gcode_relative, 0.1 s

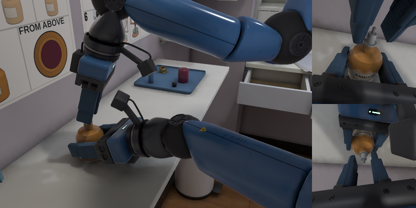R 534 123 104, 28 14 -95, -45 90 0, 30. L 547 126 32, 95 11 -29, 12 -99 0, 59. Base. Camera 173 467 358, 46 -77 -45, -86 -51 -1

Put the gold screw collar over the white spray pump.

T1 G91 G1 X2.0 Y-6.0 Z9.6 A-0.3 B0.3 C0.5 S30.3
T2 G91 G1 X0.0 Y0.0 Z0.0 A0.0 B0.0 C0.0 S49.4
